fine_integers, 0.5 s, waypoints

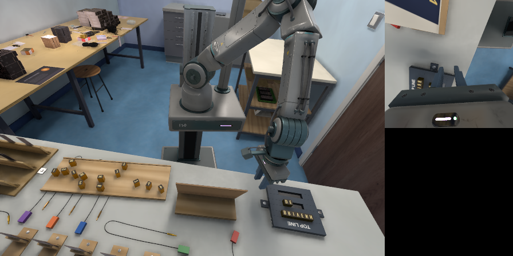R 475 185 863, 1 0 -100, -99 -12 -1, 25. Base. Camera 793 -91 1381, -74 8 -66, 5 100 6
47525,18456,86290,-23467,20837,-60,2522,0,0,0

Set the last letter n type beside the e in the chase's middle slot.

43323,3917,86990,-27485,15369,-136,2522,-2,0,3
